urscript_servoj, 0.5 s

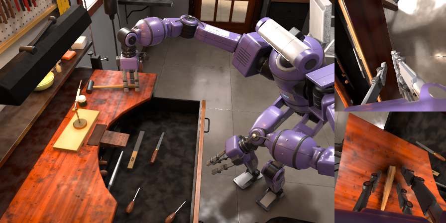R joints -48 125 93 64 102 -95 37, 641 -499 883, 1 0 -100, 55 83 0, 52. L joints 115 76 -91 135 41 -47 151, 563 19 719, 46 -45 -76, -54 55 -64, 21. Torso joints 213. Camera 1170 503 1668, -45 -61 -65, -80 60 0
servoj([-0.8399, 2.1842, 1.6154, 1.1104, 1.7769, -1.6588, 0.6482]) # right
rq_move(152) # right
servoj([2.0009, 1.3348, -1.5884, 2.3544, 0.7120, -0.8142, 2.6314]) # left
rq_move(214) # left
set_torso([0.213])

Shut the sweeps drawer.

servoj([-0.7746, 2.1955, 1.6191, 1.0754, 1.7635, -1.7308, 0.6386]) # right
servoj([2.0096, 1.2802, -1.5741, 2.2980, 0.7384, -0.8194, 2.6311]) # left
